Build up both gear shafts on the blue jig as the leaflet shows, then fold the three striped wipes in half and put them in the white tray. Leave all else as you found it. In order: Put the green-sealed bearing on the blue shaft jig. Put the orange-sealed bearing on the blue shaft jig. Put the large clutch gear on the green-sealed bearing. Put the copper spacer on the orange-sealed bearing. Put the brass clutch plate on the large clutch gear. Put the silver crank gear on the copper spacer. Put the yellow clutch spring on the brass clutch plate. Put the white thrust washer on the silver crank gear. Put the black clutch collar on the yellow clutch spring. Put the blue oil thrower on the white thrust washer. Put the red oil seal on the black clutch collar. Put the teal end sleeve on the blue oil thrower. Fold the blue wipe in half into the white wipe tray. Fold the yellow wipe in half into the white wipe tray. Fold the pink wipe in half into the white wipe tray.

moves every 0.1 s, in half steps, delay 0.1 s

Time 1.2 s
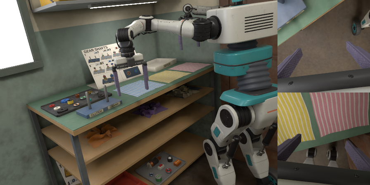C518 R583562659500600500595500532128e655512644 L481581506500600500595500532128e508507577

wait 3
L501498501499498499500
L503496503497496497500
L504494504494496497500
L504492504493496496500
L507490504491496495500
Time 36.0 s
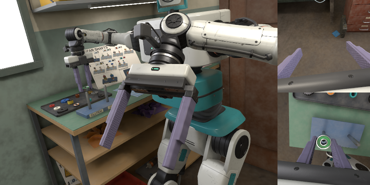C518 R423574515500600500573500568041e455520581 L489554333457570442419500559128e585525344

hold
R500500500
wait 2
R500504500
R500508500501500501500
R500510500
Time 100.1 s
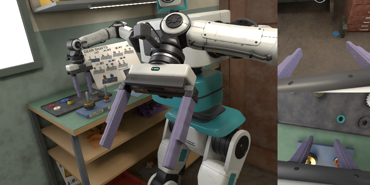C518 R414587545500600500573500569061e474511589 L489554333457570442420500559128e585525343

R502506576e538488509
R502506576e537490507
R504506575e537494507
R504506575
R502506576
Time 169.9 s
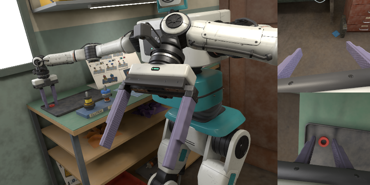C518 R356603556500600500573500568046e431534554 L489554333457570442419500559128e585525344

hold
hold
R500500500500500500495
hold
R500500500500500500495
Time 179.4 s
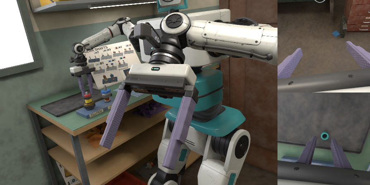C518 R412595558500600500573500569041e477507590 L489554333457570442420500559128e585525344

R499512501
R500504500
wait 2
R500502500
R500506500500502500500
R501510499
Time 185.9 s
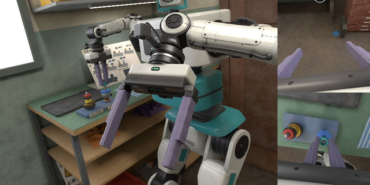C518 R442576534500600500573500569025e491503591 L489554333457570442419500559128e585525344

R500512500
R500510500
R499512501
R500512500
R500510500
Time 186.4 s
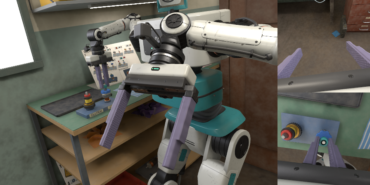C518 R443579534500600500573500569025e490503591 L489554333457570442419500559128e585525344

R499510501
R499510501
R499508501
R499506501
R500506500
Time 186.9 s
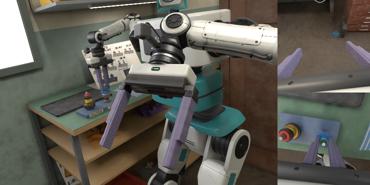C518 R443581534500600500573500569025e490503591 L489554333457570442419500559128e585525344

R500506500
R500504500
R500504500
R500506500
R500500500
hold
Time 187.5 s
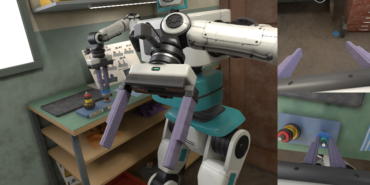C518 R443582534500600500573500569025e490503591 L489554333457570442419500559128e585525344

hold
hold
hold
hold
R500500500500500500514
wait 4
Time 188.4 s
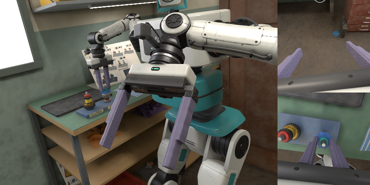C518 R443582534500600500573500569039e490503591 L489554333457570442419500559128e585525344

hold
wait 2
R500486500
R500470500500500500503
R499454499
R497444497501502499509
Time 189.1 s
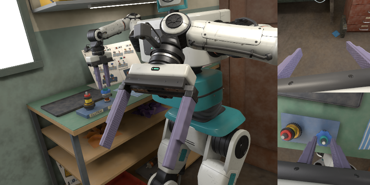C518 R442576534500600500573500569039e491503591 L489554333457569442419500559128e585525344

R494442492
R492444485499500499507
R492448482
R492454485
R493468487
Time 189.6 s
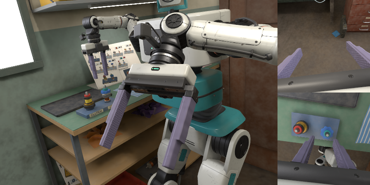C518 R441561530500600500573500568054e484503590 L489554333457569442419500559128e585525344

R495480490
hold
R500498500500500500503
R500500500
hold
hold
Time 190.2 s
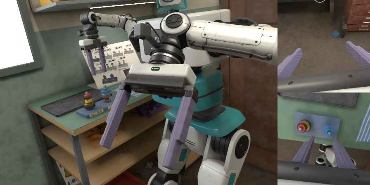C518 R440558529500600500573500568054e482503590 L489554333457570442419500559128e585525344

hold
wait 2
R498502496499502499500
R498502490496506499500e487514499
R497504483494508497500e483516501
R494504478493512496500e479516499
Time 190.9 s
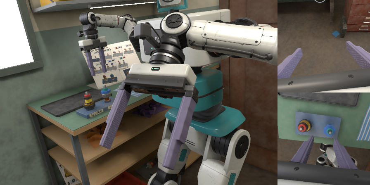C518 R440558527501600498575501566057e480505590 L489554333457570442419500559128e585524344

R495506470490516496500e479516496
R493506463489520495500e473522497
R493506455487522490500e464522494
R493506449486526489500e460526490
R493504444485528486500e456526486
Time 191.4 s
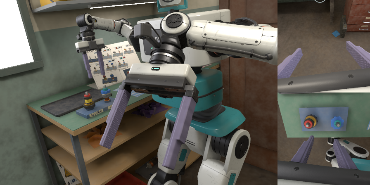C518 R438560517507599487586501551057e471511588 L489554333457569442419500559128e585525344

R494502437487530485500e449528482
R496502431488532481500e444530478
R499500425489534479500e443522471
R500496421492536476500e440522468
R503492418494536475500
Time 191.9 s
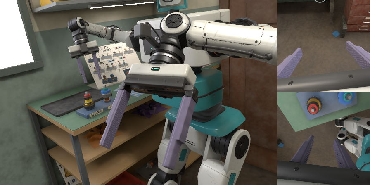C518 R437560498518595473597489523057e455519581 L489554333457569442419500559128e585525344

R509490415496538472500
R513490413501538470500e439512448
R516488413506538470500
R520486414512540470500
R523486414516540471500e448480432 Le499500499
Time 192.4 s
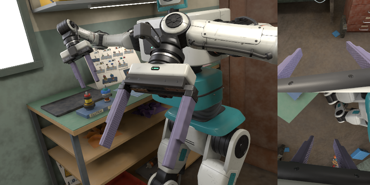C518 R440557474532588466592462487057e436523564 L489554333457570442419500559128e585524344

R527486416519540471500e455462431
R531482414523544472500e457464424
R534486420528544477500e462466421
R535490425531544482500e469460416
R535492431532544483500e478454416
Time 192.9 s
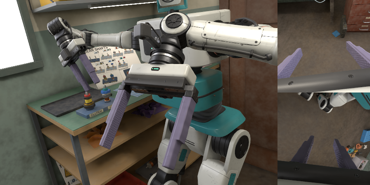C518 R449553452541587471567450445057e425513541 L489554333457569442419500559128e585525343

R535494434534546488500e486450418
R535498440535548492500e493450420
R534500444534548496500e502448419
R528502450533548500500e509446426
R525504453530550503500e516446430
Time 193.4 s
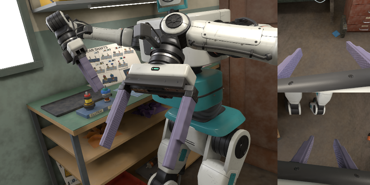C518 R458553435538591483529471409057e424498518 L489554333457570442419500559128e585525344

R521508457528550505500e522446433
R517510461527550509500e528448435
R513508466524548512500e531452441
R510508469520548514500e535454448
R505508472516546515500e537458452
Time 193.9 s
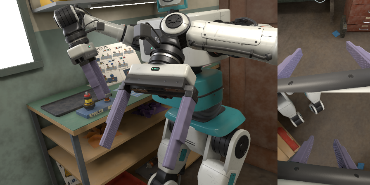C518 R463555423524597493484497401057e432484500 L489554333457570442419500559128e585525344

R502508474513542515500e537462458
R499508477512540514500e536466462
R497506480509536514500e534470466
R497504483506532514500e532476472
R495504485503528511500e530480476
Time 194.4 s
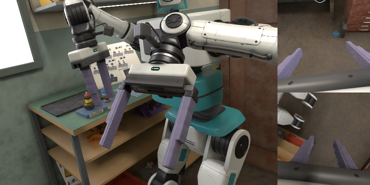C518 R463557417509600498448503415057e442475489 L489554333457570442419500559128e585525344

R495504487502524510500
R495502490503518508500
R496500493502514507500
R498500496502510504500
R499500499
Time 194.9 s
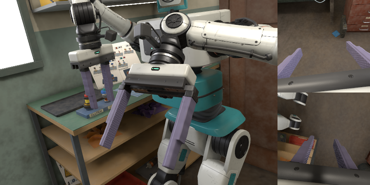C518 R462558414500600500432500426057e447472485 L489554333457570442419500559128e585525344

hold
hold
hold
B495500500
B485500500
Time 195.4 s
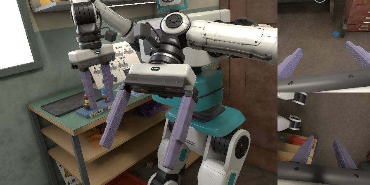C518 R463558415500600500432501427057e448472486 L490554334457570442419500559128e585525344

B473500500
R503498503499500501500 B462500500
B453500501
B445500501
B440500500
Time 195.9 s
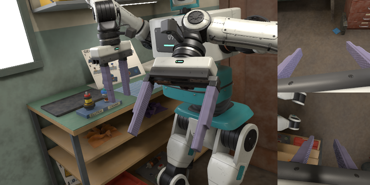C518 R480558427500600500432500427057e466472499 L507554347457570442419500559128e603525357

B437500500
B437500500
B439500501
B444500501
B450500500
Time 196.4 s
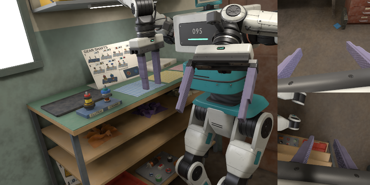C518 R508558448500600500432500427057e493472519 L535554368457569442419500559128e631525378

B459500500
B469500500
B480500500
R499502499 B492500500
B499500497
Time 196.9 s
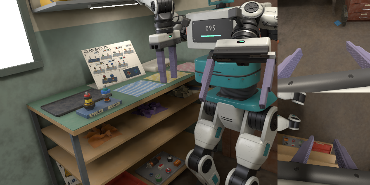C518 R520558458500600500432500427057e505472529 L547554377457569442419500559128e643525387

B501500492
B500500485
B500500478
L499500501 B500500472
L497500500 B500500466
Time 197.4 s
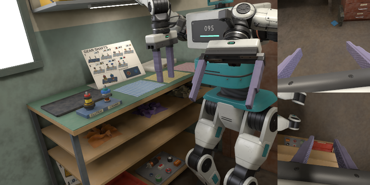C518 R516558463500600500427500431057e506472535 L537554380454570445423500564128e633525384

R499500501 B499500460
B499500454
B500500449
L499500501 B500500444
B500500439
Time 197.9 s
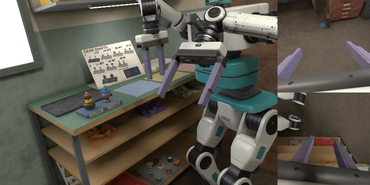C518 R507558480500600500416500446057e510472553 L513554395444570455437500577128e608525381

B500500435
B500500431
L499500501 B500500427
B500500425
B500500423
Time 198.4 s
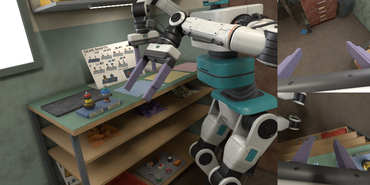C518 R500558507500600500404500471057e523472576 L482554424434570471460500592128e570525385

B500500420
R501500501 B500500419
B500500418
R499500501500502500500 B500500417
B500500418
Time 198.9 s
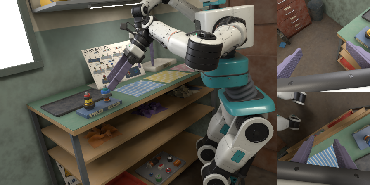C518 R501558539500600500400500503057e545472598 L459554466429570493490500600128e530525401

R500500500 B500500419
B500500420
B500500421
B500500423
B500500426
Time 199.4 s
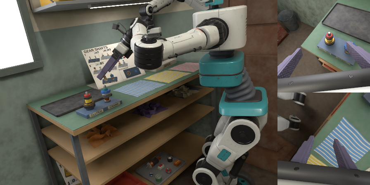C518 R512558569500600500406500534057e572472612 L449554512430570515521500598128e497525429

B500500429
B500500433
B500500437
B500500442
B500500446
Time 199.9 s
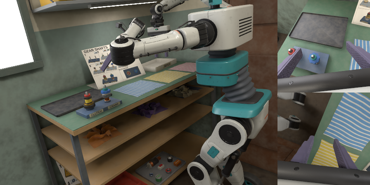C518 R528558590500600500417500556057e596472616 L453554551436570533545500589128e478525458

L499500499 B500500451
R499500499 B500500457
L500500497 B500500463
B500500469
B500500475
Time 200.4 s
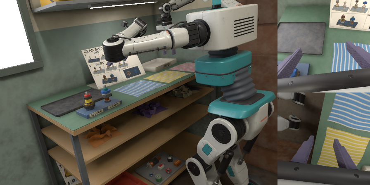C518 R541558602500600500428500569057e612472616 L460554576443570543560500580128e470525479

B500500481
B500500488
R499500499500498500500 L499500499 B500500494
hold
hold
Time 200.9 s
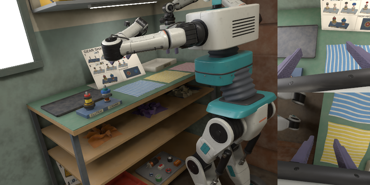C518 R544558603500600500430500571057e616472615 L462554580444570545562500578128e468525484

hold
hold
B502500500
B508500499
B516500499
B516500499
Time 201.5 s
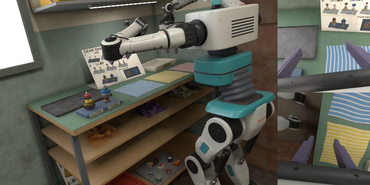C518 R542558606500600500430500571057e614472618 L460554583444569545563500578128e466525487

hold
B501500500
B500500500
B502500500
B503500499
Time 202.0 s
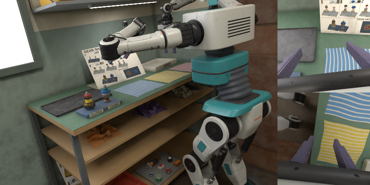C518 R540558608500600500430500571057e613472620 L459554585444569545563500578128e465525489

B504500499
B505500500
B506500500
B507500499
B508500499
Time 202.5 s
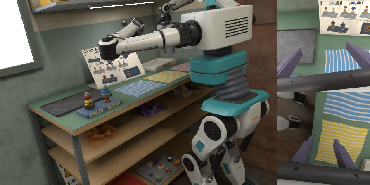C518 R539558611500600500430500572057e611472623 L457554588444570545563500578128e463525492

B508500500
B508500500
B509500499
B510500499
B510500499
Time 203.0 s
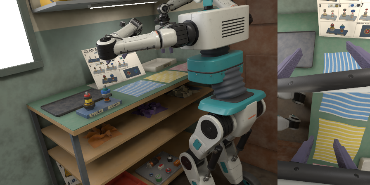C518 R536558615500600500430500572057e609472627 L455554593444569546563500578128e460525496

B510500499
B510500499
B510500500
B510500500
B511500499
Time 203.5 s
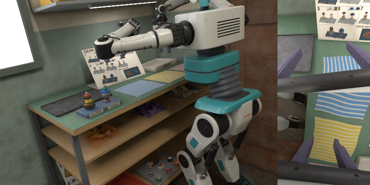C518 R533558620500600500430500572057e606472631 L452554597444570546563500578128e457525501

B511500499
B510500499
B510500499
B509500499
B509500499
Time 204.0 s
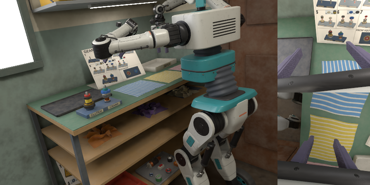C518 R531558625500600500431500572057e603472636 L449554603445570546564500577128e454525507

B509500500
B508500500
B507500499
B507500499
B506500500
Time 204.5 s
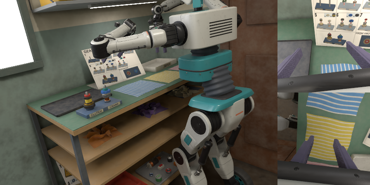C518 R528558629500600500431500572057e601472640 L446554607445569546564500577128e451525511

B505500500
B505500500
B504500500
B503500499
hold
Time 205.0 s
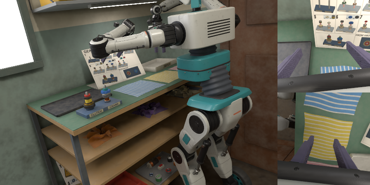C518 R527558631500600500431500572057e599472642 L445554609445570546564500577128e450525513

hold
hold
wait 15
R497504497 L504504496500494497497
R493510496 L507510490500486492491
R490514493 L508516486500480486500
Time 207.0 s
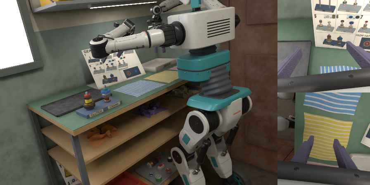C518 R526559630500600500431500572057e598472641 L446555608445571543560498580128e449525514

R487518490 L509520484501476484486
R486518489 L512520481499474483500
R484518491500502500497 L512520481501472482494
R484518491 L512520481501472482500
R486518489 L512520481499474483494
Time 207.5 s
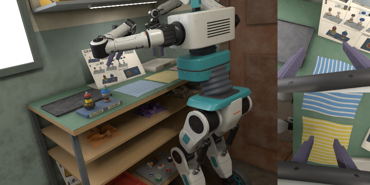C518 R522564628500600500432500573057e593475640 L449560603448580530537489592108e449526519

R486518489 L514520480499474483500
R487518490 L514522480501472482495
R486518489 L514522483501472482500
R484520491 L514520483499474483494e499494501
R484520491 L512520481499474483500e498486496
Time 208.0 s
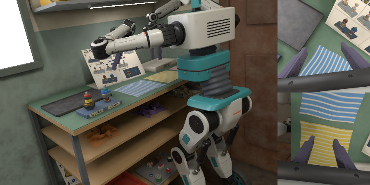C518 R518570625500600500432500573054e588477639 L453567597457589517507485599091e449527522

R486518489500502500500 L511520480499472483494e498484493
R487518490 L512520481499474480500
R487518490 L512520481501474482495
R486518489 L512522481501472482500
R486518489500500500497 L512522481499474483494
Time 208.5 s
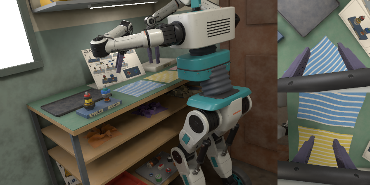C518 R514574622500600500432500574054e583480637 L456572592469595508480486597080e449526520

R486518489 L512520481499474483500
R487518490 L512520481501472482495
R487518490 L512520481501472482500
R486518492501502501500 L512518484499474483496
R488518492 L510518487499474483500
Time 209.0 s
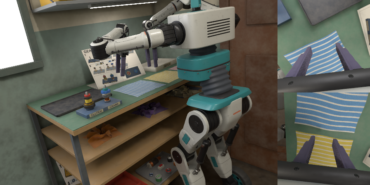C518 R511579619500600500433500574051e578483635 L460578587484599502454491588065e449527516

R490516493 L507518487501474482500
R491514495 L508516488501474482500
R490518493 L510520487499474483489
R486536489 L514540480500482489500
R480556484 L518562475500492494497
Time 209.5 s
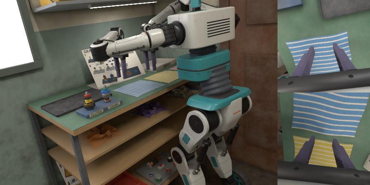C518 R507587616500600500433500574051e574487634 L463586582500600500433500575051e450529510

R480564484 L516570480
R487562488 L512566487
R493548493 L508550491
R494530495e492526503 L505532494
R497512497 L503516497
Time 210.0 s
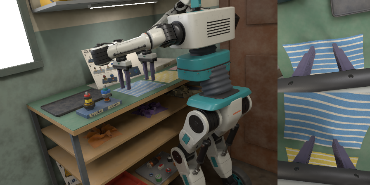C518 R504600614500600500433500574051e567497632 L466600579500600499433500575051e451533506

hold
L500498500
R500500500
R499502501
R499506501 L500504500501500499500
R500510500 L500508500503498500500
